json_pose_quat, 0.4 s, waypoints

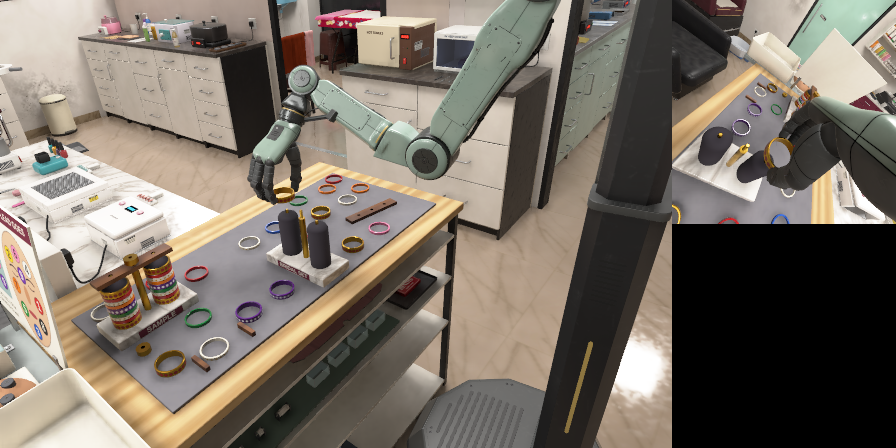R 590 145 206, 1 1 -100, 21 98 1, 54, tips 19 18 149, 28 91 150, 5 91 150, -16 85 145. Base. Camera -92 942 723, 48 -71 -51, -85 -52 -7
{"arm": {"position": [0.590, 0.145, 0.206], "rotation": [0.006, 0.108, 0.994, 0.005], "gripper": 0.054, "thumb": [0.019, 0.018, 0.149], "index": [0.028, 0.091, 0.150], "middle": [0.005, 0.091, 0.150], "ring": [-0.016, 0.085, 0.145]}, "base": [0.000, 0.000, 0.000]}

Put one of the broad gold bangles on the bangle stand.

{"arm": {"position": [0.585, 0.141, 0.194], "rotation": [0.001, 0.077, 0.997, 0.006], "gripper": 0.039, "thumb": [0.020, 0.025, 0.149], "index": [0.027, 0.087, 0.150], "middle": [0.005, 0.088, 0.150]}}
